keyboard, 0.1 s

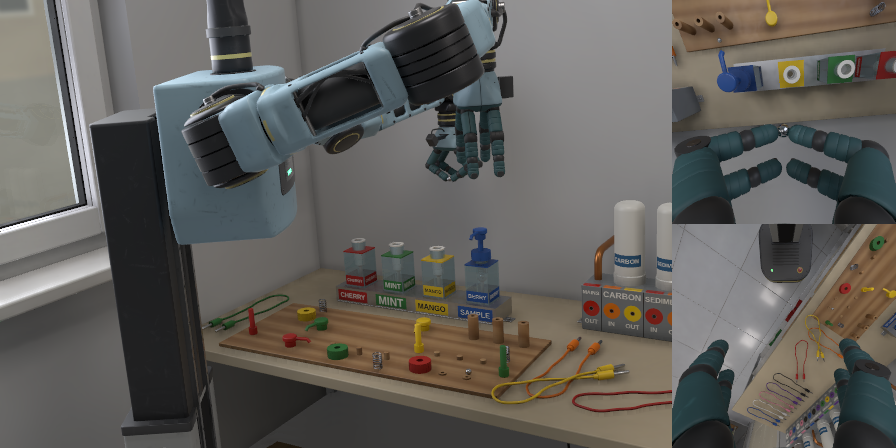R 197 225 1245, 0 100 0, 2 0 100, 112, tips 19 -66 131, 19 66 131, -19 66 131, -19 -66 131. L 240 389 1898, 0 100 0, -75 0 66, 8, tips 19 11 109, 19 -13 109, -19 -10 108, -19 10 108. Base. Camera 1482, -2 24 97, 100 8 0

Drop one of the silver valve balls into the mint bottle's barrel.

L> a20 f12 w7 x8
